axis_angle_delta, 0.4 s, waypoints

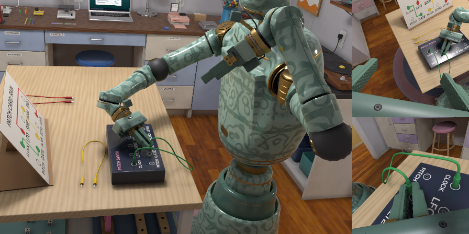R 450 60 883, -52 74 -44, 82 57 -1, 9. L 359 287 1228, 63 -27 -73, -62 -74 -26, 110. Base. Camera 762 1135 1604, -31 -82 -48, -95 29 10

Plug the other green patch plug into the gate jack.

right position: 0.0 -0.1 -0.7; gripper: 0.0
left position: 0.0 0.0 0.0; rotation: -0.58 0.74 -0.33 0.1
base: 0.0 0.0 0.0
